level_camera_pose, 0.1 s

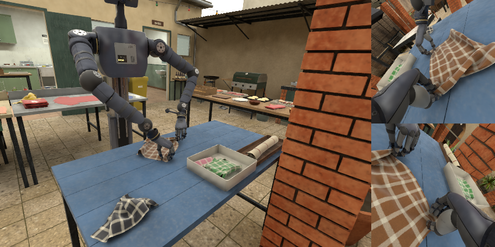R -90 514 924, -1 100 0, 98 0 21, 17, tips 15 30 125, 21 62 125, 4 63 125, -13 63 122, -27 64 109. L -29 500 1151, 0 100 -7, 5 7 100, 0, tips 15 -37 125, 22 -50 126, 6 -49 125, -13 -47 122, -28 -49 109. Base. Camera 529, 1 32 95, 100 -4 0
R477629481499600500598500521017t500500500i500500500m500500500r500500500l500500500 L493625538500600493505507600000t500500500i500500500m500500500r500500500l500500500 B500500500

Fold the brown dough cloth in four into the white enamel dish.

R477630481499600500598501521010t500505500i500496500m500496500r500495500l500495500 Lt506458477i497524488m498511494
